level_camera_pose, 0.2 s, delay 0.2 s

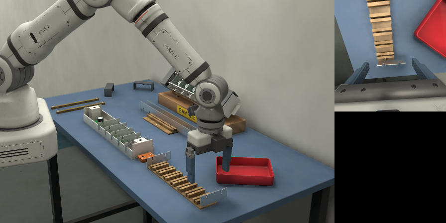R 110 584 1079, 1 100 1, 84 -1 54, 103. Base. Camera 670, 0 36 93, 100 0 0
R528646520501600501584499554103 B500500500

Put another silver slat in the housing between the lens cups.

R531649515501600500584499554103
